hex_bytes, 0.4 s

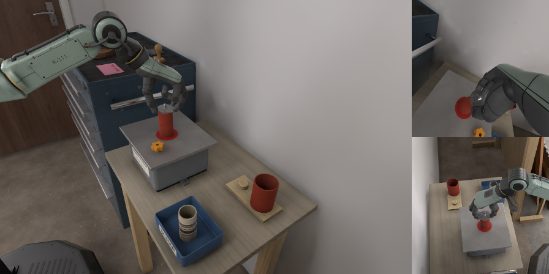R -113 362 682, 0 100 0, 90 0 43, 42, tips 19 25 149, 31 85 150, 8 86 150, -13 52 67. Camera 593, 2 57 82, 100 -3 0

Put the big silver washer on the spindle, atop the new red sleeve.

8007FE8168008008009F27EC71E82881087781380287981E800800800
